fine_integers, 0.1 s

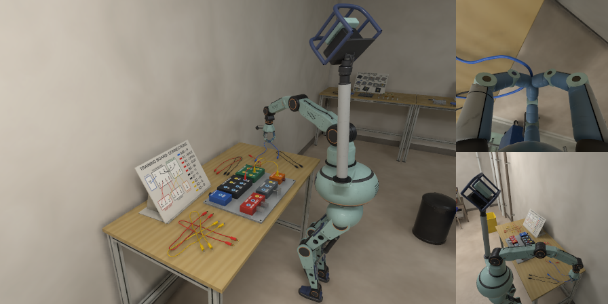R 564 -360 856, 0 0 -100, 0 -100 0, 0, tips 0 -8 133, 7 4 133, -6 4 133. Base. Camera -272 1586 1661, 48 -78 -39, -85 -53 0
56410,-36004,85628,-31408,70,-17,0,0,-838,13338,733,383,13333,-601,416,13335,0,0,0

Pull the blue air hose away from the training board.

58074,-32046,84828,-31428,72,-43,0,0,121,12649,-478,-319,12339,573,-310,12365,-9,-4,0
